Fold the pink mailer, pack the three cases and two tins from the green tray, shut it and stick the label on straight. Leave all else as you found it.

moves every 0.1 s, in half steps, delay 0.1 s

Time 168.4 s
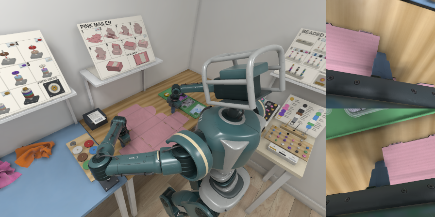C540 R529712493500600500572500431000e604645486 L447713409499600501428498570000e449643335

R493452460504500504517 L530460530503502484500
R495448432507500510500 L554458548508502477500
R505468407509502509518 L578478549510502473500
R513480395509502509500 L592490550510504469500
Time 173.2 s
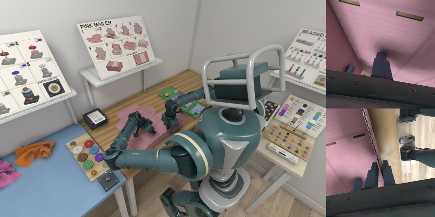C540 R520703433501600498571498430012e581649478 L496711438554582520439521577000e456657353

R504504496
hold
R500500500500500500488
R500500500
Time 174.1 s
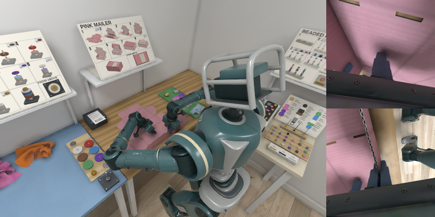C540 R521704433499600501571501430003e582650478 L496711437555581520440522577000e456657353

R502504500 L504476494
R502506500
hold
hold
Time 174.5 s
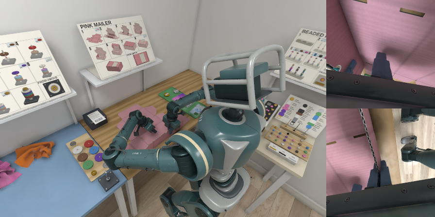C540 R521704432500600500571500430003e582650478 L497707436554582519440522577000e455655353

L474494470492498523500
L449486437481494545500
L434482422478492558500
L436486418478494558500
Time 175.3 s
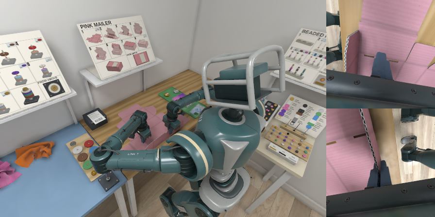C540 R521704432500600500571500430003e582650478 L478703409503600501429501571000e449641341

L510504393
L546506412
L570506469
L570504525
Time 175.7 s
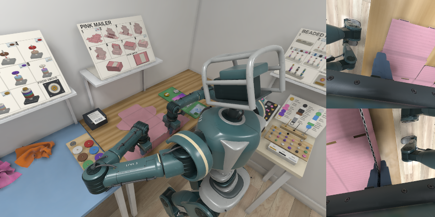C540 R521704432500600500571500430003e582650478 L482703389500600501429500570000e450639322

L530504554
L484502559
L468500560500500500500e497494544
L477500566
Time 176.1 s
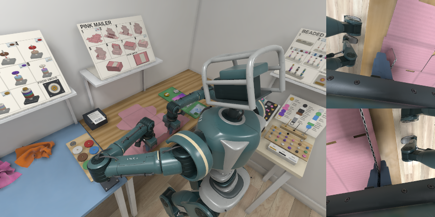C540 R521704432500600500571500429003e582650478 L487704398501600500429501570000e449642333

L495500569
L515500565
L536498556
L551498542
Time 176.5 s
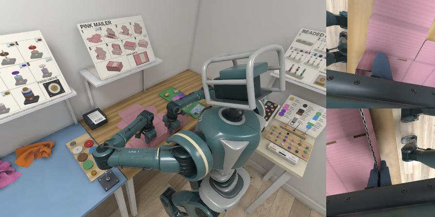C540 R521704432500600500571500429003e582650478 L486704413500600500429501570000e450642346

L562500524
L563500506
L542500497
L508498499
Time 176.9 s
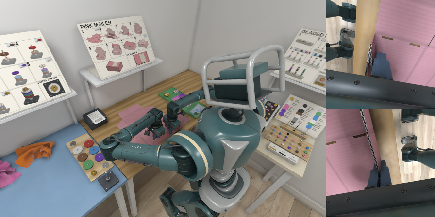C540 R521704432500600500571500430003e582650478 L498704417500600500429500570000e453645357

L461488515
L414476530500502500514
L388468536504514500507
R498504500 L390468534508532499514
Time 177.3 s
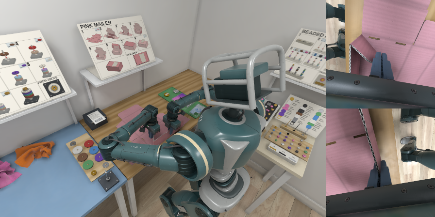C540 R522704432500600500572500430003e582650478 L490701420500600500429500571001e452643356

R500500502496502504500 L408478525514560501500e490478469
R502496504491502509500 L425492515520584501519e489482455
R504492504487502511500 L438504506522596500500
R502492504487500511500 L446508504524598502515
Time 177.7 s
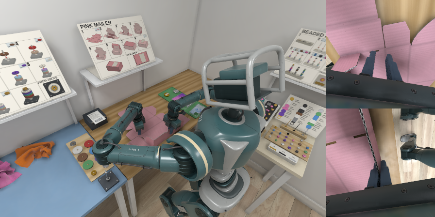C540 R522703433498600498571500430003e584650479 L470697425503600509462493592024e449638348

R502496502491500509500 L452510503524598502500
L454510503524598500514
L454510503524598500500
L458510501522592502500
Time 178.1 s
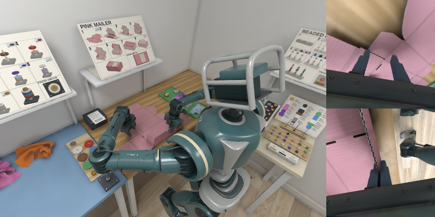C540 R522702433494600494571500430003e588650481 L458699426516596521538474589050e449640340

L472506500514560503500
L490502501506524502500
hold
L502500502500500500500
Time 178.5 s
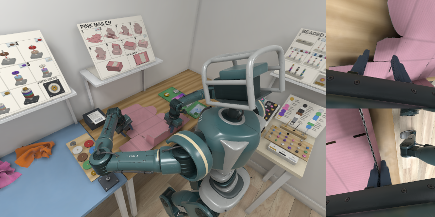C540 R522702433494600494571500430003e588650481 L454700426523595523567468567050e449642339

L502504502
L506520506
L511534509e503508510
L519536517e503508518
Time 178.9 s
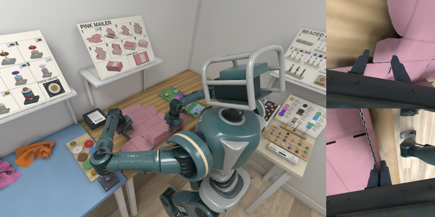C540 R522702433494600494571500430003e588650481 L455702427523595523567468567050e449643340

L522524521500500500497
L519498519
L515470515498500502496
R496504496498500502500 L519456517
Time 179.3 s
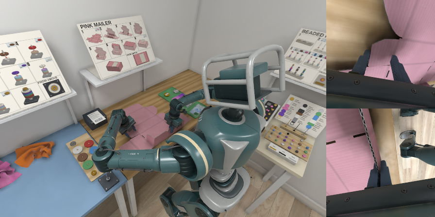C540 R523702434494600494571500429003e588650481 L458705430522595522567468567044e450644344

R494504494502498500500 L528462522498500502495
R492506495502498498500 L534476532487500511500
R494506494504498496500 L539490539475500522497
R496506496504498496500 L543502545474500526500
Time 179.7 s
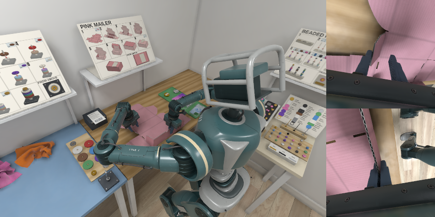C540 R522703433497600496570500429003e586651480 L463698435516597516568477569036e450641350

R498506496506498494500 L541514543478500524496
R498506496 L539526539481500519500
R500508500 L537538535483500517500
L530550530487500513500e537510564
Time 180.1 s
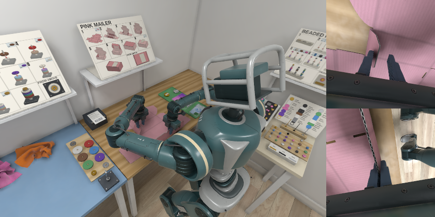C540 R521704432498600499570500429003e583651479 L472702444500600500570500571033e456639369

L522554523491500509500
L511536513
L502510504498500500500
L487482489497500490500
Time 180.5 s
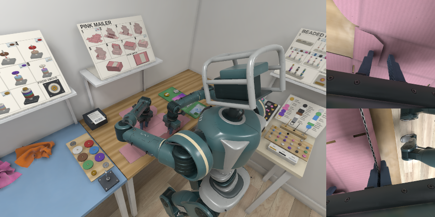C540 R521704432499600498570500429003e583650479 L476710448495600494570508571033e463642380

L474464478495500480497
L462462469492498474500
L457474465486498471486
L453496463478500470500
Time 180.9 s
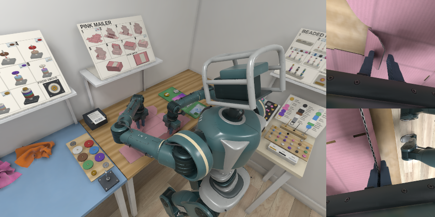C540 R521704432499600499570500429003e583650479 L470704443509599489570502571025e460640376

L458512467476500472479
L474514478483500483500
L489506491494500494500
hold
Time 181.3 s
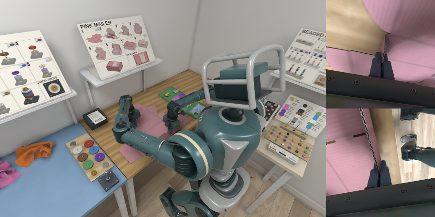C540 R521704432499600499570500429003e583650479 L463705437525594476571500571003e461642377

hold
hold
L500502500502498502500
L502498496513498515500
L505492492526498528500
